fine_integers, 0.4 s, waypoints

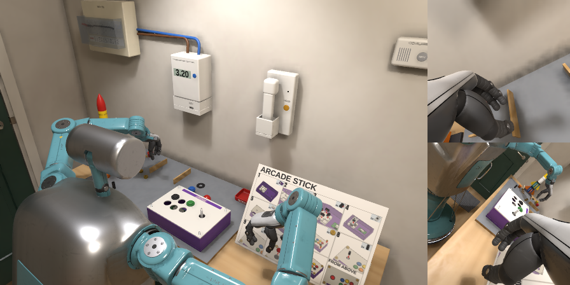R 381 -391 143, 0 0 -100, 6 100 0, 38, tips 16 20 124, 24 73 125, 7 73 125. L 609 301 116, 0 0 -100, -93 -36 0, 30, tips 15 -25 124, 24 -69 125, 6 -69 125. Base. Camera -244 -684 842, 71 53 -46, 59 -81 -1
38074,-39142,14338,-996,-31371,-62,3755,1570,2042,12399,2375,7255,12482,656,7339,12504,60871,30132,11584,-25920,17751,67,2954,1474,-2458,12445,2376,-6926,12528,613,-6898,12533,0,0,0

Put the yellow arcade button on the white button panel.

38079,-39140,14350,-992,-31369,-53,3721,1560,2055,12399,2372,7211,12479,652,7346,12500,66530,43508,9661,-25579,18223,-32,3455,1503,-2081,12445,2380,-7301,12531,616,-7305,12536,0,4,0
